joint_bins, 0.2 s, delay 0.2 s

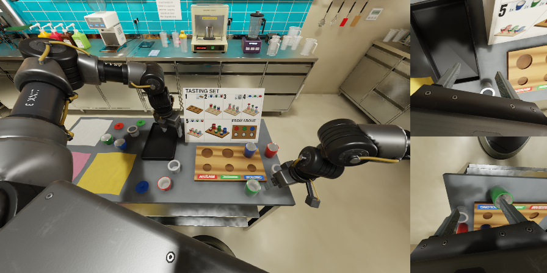R joints 96 29 -109 127 -68 -12 151, 432 -160 126, 12 11 -99, -58 82 2, 91. L joints 103 46 -118 105 -67 1 144, 523 345 137, 8 -2 -100, -6 -100 1, 80. Torso joints 841. Base. Head 20 49. Camera 124 27 654, 62 23 -75, 34 -94 0

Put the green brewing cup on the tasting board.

127 120 129 127 128 125 122 204 128 139 123 110 128 134 111 185 128 128 128 128 128 128
